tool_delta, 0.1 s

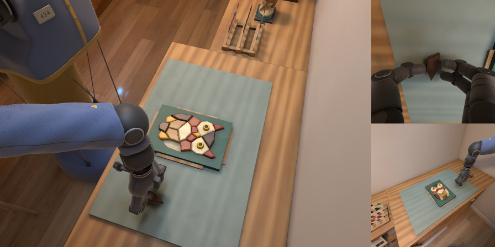R -112 847 310, -1 100 0, 39 0 92, 32, tips 0 -28 159, 15 27 160, -15 27 160. Base. Camera 893, 0 83 56, 100 0 0

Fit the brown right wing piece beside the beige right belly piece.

R498499508500500500501t500500500i500499500m500500500 B500500500
